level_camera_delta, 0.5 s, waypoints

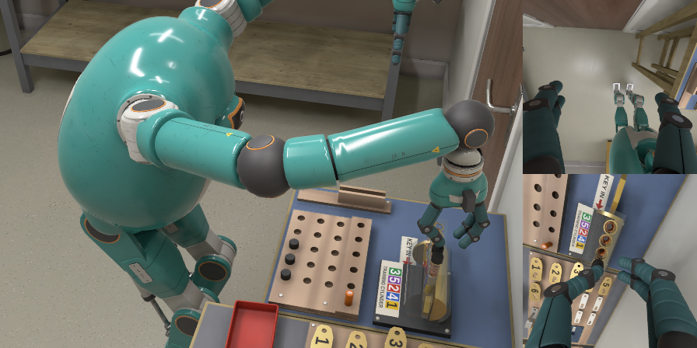R 317 814 792, 7 100 0, 98 -7 18, 19, tips 0 -18 144, 12 19 146, -12 19 147. L 314 770 1367, 0 100 0, -22 0 -98, 126, tips 0 75 145, 12 -74 147, -12 -74 147. Base. Camera 974, 0 65 76, 100 0 0

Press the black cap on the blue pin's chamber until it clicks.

R501512501500500500505t500494503i500500500m500500500 L501501500500500500500 B500500500
